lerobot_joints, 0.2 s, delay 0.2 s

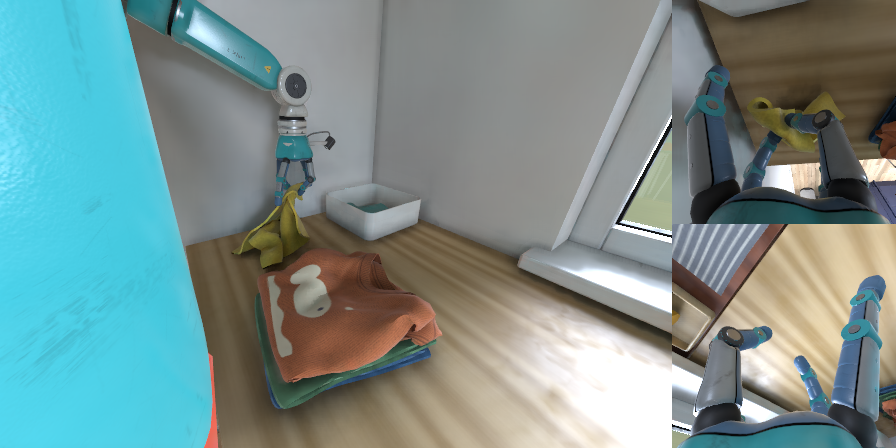R joints 80 73 -82 128 89 -76 -16, 361 -257 147, 0 1 -100, 3 100 1, 39, tips 0 -26 123, 90 0 114, 0 26 123, -96 0 108. L joints 70 101 -93 98 -78 64 -46, 367 577 120, -1 2 -100, 59 -81 -2, 4, tips 0 10 120, 75 0 122, 0 -8 119, -77 0 121. Torso joints 404. Base. Head 55 25. Camera 130 75 289, 52 74 -42, 82 -57 0
{"right_j1.pos": 79.8, "right_j2.pos": 72.5, "right_j3.pos": -81.7, "right_j4.pos": 128.3, "right_j5.pos": 88.7, "right_j6.pos": -76.0, "right_j7.pos": -15.9, "right_grip.pos": 31, "right_thumb_x.pos": 0.0, "right_thumb_y.pos": -26.3, "right_thumb_z.pos": 123.0, "right_index_x.pos": 90.0, "right_index_y.pos": 0.0, "right_index_z.pos": 113.8, "right_middle_x.pos": 0.0, "right_middle_y.pos": 26.2, "right_middle_z.pos": 123.3, "right_ring_x.pos": -96.4, "right_ring_y.pos": 0.0, "right_ring_z.pos": 108.3, "left_j1.pos": 70.3, "left_j2.pos": 101.0, "left_j3.pos": -92.7, "left_j4.pos": 97.6, "left_j5.pos": -78.3, "left_j6.pos": 63.5, "left_j7.pos": -46.1, "left_grip.pos": 3, "left_thumb_x.pos": 0.0, "left_thumb_y.pos": 10.1, "left_thumb_z.pos": 120.2, "left_index_x.pos": 75.1, "left_index_y.pos": 0.0, "left_index_z.pos": 121.6, "left_middle_x.pos": 0.0, "left_middle_y.pos": -7.7, "left_middle_z.pos": 118.7, "left_ring_x.pos": -77.2, "left_ring_y.pos": 0.0, "left_ring_z.pos": 121.0, "t1.pos": 403.8, "forward.pos": 0.0, "left.pos": 0.0, "turn_left.pos": 0.0, "pan.pos": 54.9, "tilt.pos": 24.9}

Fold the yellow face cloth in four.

{"right_j1.pos": 79.8, "right_j2.pos": 72.5, "right_j3.pos": -81.7, "right_j4.pos": 128.4, "right_j5.pos": 88.7, "right_j6.pos": -76.0, "right_j7.pos": -15.9, "right_grip.pos": 31, "right_thumb_x.pos": 0.0, "right_thumb_y.pos": -25.6, "right_thumb_z.pos": 122.9, "right_index_x.pos": 94.5, "right_index_y.pos": 0.0, "right_index_z.pos": 109.8, "right_middle_x.pos": 0.0, "right_middle_y.pos": 25.6, "right_middle_z.pos": 123.2, "right_ring_x.pos": -96.8, "right_ring_y.pos": 0.0, "right_ring_z.pos": 108.3, "left_j1.pos": 74.6, "left_j2.pos": 104.2, "left_j3.pos": -87.9, "left_j4.pos": 99.9, "left_j5.pos": -76.6, "left_j6.pos": 72.1, "left_j7.pos": -52.6, "left_grip.pos": 0, "left_thumb_x.pos": 0.0, "left_thumb_y.pos": -1.6, "left_thumb_z.pos": 113.0, "left_index_x.pos": 74.8, "left_index_y.pos": 0.0, "left_index_z.pos": 121.8, "left_middle_x.pos": 0.0, "left_middle_y.pos": 7.6, "left_middle_z.pos": 108.8, "left_ring_x.pos": -74.9, "left_ring_y.pos": 0.0, "left_ring_z.pos": 121.8, "t1.pos": 403.8, "forward.pos": 0.2, "left.pos": 0.0, "turn_left.pos": 0.0, "pan.pos": 54.9, "tilt.pos": 24.9}
